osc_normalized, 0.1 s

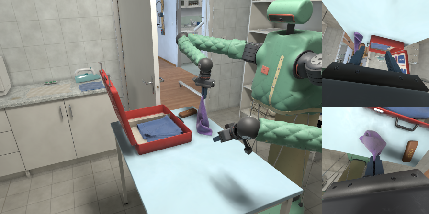R 476 -199 244, 0 -1 -100, 45 -89 1, 3. L 647 245 228, 0 -77 -64, 100 0 0, 60. Base. Camera 1218 1010 808, -31 -86 -41, -93 36 -4

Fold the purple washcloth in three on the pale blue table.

[0.022, 0.079, 0.093, -0.001, 0.001, 0.084, 1.00, 0.000, 0.000, 0.000, 0.000, 0.000, 0.000, -0.08, 0.000, 0.000, 0.000]
